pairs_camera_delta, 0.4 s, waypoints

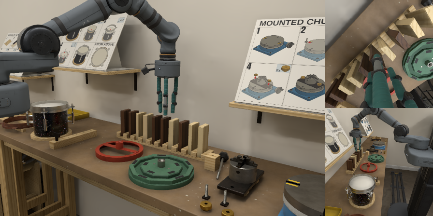R 16 9 1122, -2 98 21, 80 14 -58, 42. Base. Camera 414, 1 -98 -22

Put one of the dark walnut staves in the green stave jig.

position x=+1 y=+35 z=+9 rotation rx=+0.1 ry=+0.0 rz=-0.1
